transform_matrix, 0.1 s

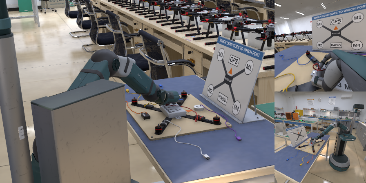R 284 -761 43, 63 -41 -66, -50 -87 6, 3, tips 17 33 107, 20 57 109, 6 45 62. Base. Camera -975 656 705, 68 -67 -30, -71 -70 -6
matrix: 0.590 -0.498 0.635 0.284 -0.290 -0.865 -0.409 -0.761 0.753 0.057 -0.655 0.043; gripper: 0.003; thumb: 0.017 0.033 0.107; index: 0.020 0.057 0.109; middle: 0.006 0.045 0.062
base: 0.000 0.000 0.000

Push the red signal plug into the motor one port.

matrix: 0.591 -0.497 0.635 0.284 -0.289 -0.866 -0.409 -0.761 0.753 0.058 -0.656 0.043; gripper: 0.004; thumb: 0.017 0.031 0.107; index: 0.022 0.058 0.109
